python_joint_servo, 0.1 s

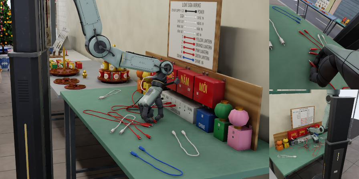R joints -17 8 69 -15 -103 168, 432 29 -1, 20 -6 -98, -83 -54 -14, 4, tips 22 40 129, 24 73 131, 8 52 89, -13 48 79. Torso joints 834. Base. Camera 313 -1598 546, 1 97 -23, 100 -1 2
arm.servo_j([-0.305, 0.141, 1.201, -0.264, -1.802, 2.927])
arm.gripper.move(0.004)
arm.move_thumb(0.022, 0.040, 0.129)
arm.move_index(0.024, 0.073, 0.131)
arm.move_middle(0.008, 0.052, 0.089)
arm.move_ring(-0.013, 0.048, 0.079)
torso.move(0.834)
base.move(0.000, 0.000, 0.000)

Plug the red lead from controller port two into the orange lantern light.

arm.servo_j([-0.304, 0.142, 1.198, -0.263, -1.799, 2.927])
arm.gripper.move(0.000)
arm.move_index(0.025, 0.068, 0.131)
arm.move_ring(-0.013, 0.049, 0.079)
